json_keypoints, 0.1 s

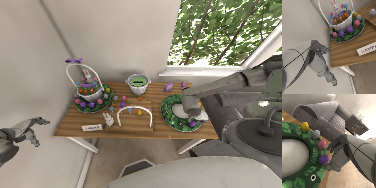R 300 -458 111, 2 -1 -100, -34 -94 1, 50, tips 13 17 134, 26 84 136, 7 83 135, -11 44 67. L 464 441 185, 0 0 -100, -100 0 0, 104, tips 9 10 133, 25 -112 135, 6 -113 135, -11 -113 131. Base. Head -17 49. Camera 127 -23 722, 63 -19 -75, -29 -96 0
{"right": {"points": [298.1, -456.7, 230.7, 311.9, -425.0, 110.5, 288.0, -491.1, 110.9], "thumb": [13.0, 16.7, 134.4], "index": [26.2, 83.8, 135.5], "middle": [7.0, 82.8, 135.1], "ring": [-10.7, 43.7, 67.4]}, "left": {"points": [463.9, 440.6, 305.2, 402.5, 440.8, 185.0, 526.2, 440.9, 185.4], "thumb": [8.8, 9.9, 133.1], "index": [24.9, -112.5, 134.8], "middle": [6.5, -112.6, 135.3], "ring": [-11.4, -113.2, 131.3]}, "base": [0.0, 0.0, 0.000], "head": [-0.298, 0.851]}

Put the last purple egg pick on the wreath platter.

{"right": {"points": [331.3, -428.1, 250.9, 345.7, -391.6, 130.8, 320.5, -467.0, 131.1], "thumb": [12.8, 13.2, 134.3], "index": [25.2, 88.3, 135.5], "middle": [7.0, 88.3, 135.0], "ring": [-10.7, 43.7, 70.7]}, "left": {"points": [464.2, 440.7, 305.0, 402.7, 440.9, 184.8, 526.4, 441.0, 185.2]}, "base": [-0.1, 0.1, 0.000], "head": [-0.296, 0.851]}
